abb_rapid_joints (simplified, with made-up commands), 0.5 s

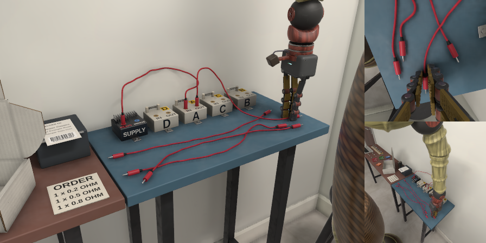R joints 34 52 29 88 -2 11 81, 470 -300 780, 0 -1 -100, 92 -40 0, 10. Torso joints 393. Camera 29 509 1179, 67 -59 -44, -66 -75 -1
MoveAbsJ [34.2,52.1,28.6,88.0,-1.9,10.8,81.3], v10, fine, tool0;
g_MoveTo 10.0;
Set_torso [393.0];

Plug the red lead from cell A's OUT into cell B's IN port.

MoveAbsJ [35.3,48.5,30.3,89.6,12.6,9.8,67.6], v40, fine, tool0;
g_MoveTo 0.0;
